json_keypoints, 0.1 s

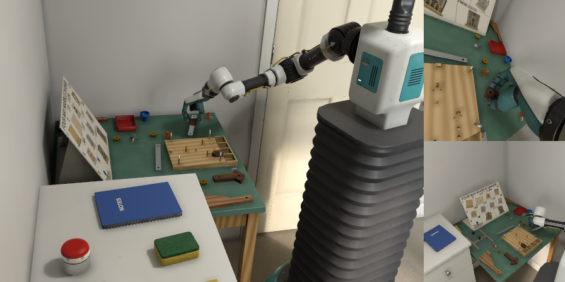R 391 -552 93, -1 0 -100, 61 -79 -1, 25, tips 15 26 125, 23 66 126, 6 64 126, -10 42 59, -22 40 54. Base. Camera 1210 987 978, -45 -75 -49, -87 48 6
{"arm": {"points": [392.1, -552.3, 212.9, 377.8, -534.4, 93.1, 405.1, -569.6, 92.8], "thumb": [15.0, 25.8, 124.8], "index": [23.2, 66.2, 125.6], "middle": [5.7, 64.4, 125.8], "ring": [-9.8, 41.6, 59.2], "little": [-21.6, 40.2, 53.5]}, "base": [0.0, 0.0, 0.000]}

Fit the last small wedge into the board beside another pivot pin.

{"arm": {"points": [412.4, -531.6, 213.4, 399.8, -523.2, 93.5, 425.7, -537.4, 93.4], "thumb": [15.0, 32.3, 123.7], "index": [23.6, 64.4, 125.1], "middle": [5.6, 60.0, 124.3], "ring": [-10.0, 40.9, 59.1], "little": [-21.1, 39.7, 54.1]}, "base": [-0.1, 0.0, 0.000]}
